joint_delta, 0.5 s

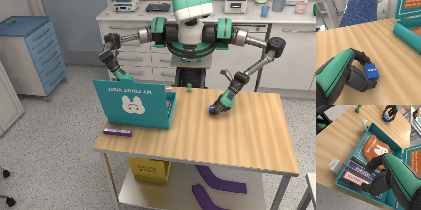R joints 95 68 -69 90 110 -90 -63, 516 -323 908, 0 -18 -98, 5 98 -18, 34, tips 15 23 124, 24 71 125, 7 72 126, -10 40 66, -21 39 60. L joints 80 76 -79 117 83 -33 46, 526 176 823, -6 -57 -82, -100 9 1, 41, tips 16 -19 124, 24 -75 125, 6 -75 125, -10 -43 56, -22 -42 51. Torso joints 156. Base. Camera 1669 159 1739, -76 -20 -62, -20 98 -6

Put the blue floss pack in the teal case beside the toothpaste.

Rt500500500i500500500m500500500l501500499 L500500500500500500500508t501503500i500495500m500495500r500501501l501501501 B500500500
